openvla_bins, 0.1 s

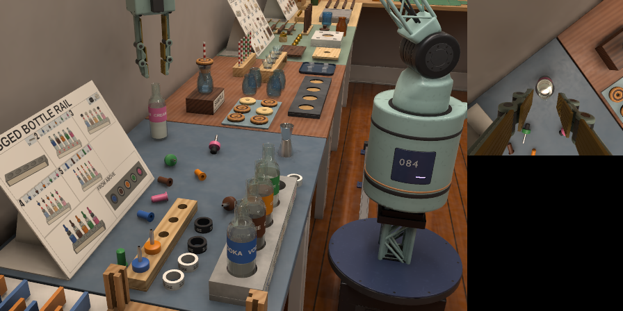R -233 -261 1518, 0 90 44, 87 -22 45, 49. Base. Camera 665, 0 -90 -44

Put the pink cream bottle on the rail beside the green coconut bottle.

128 132 130 128 128 128 71 128 128 128
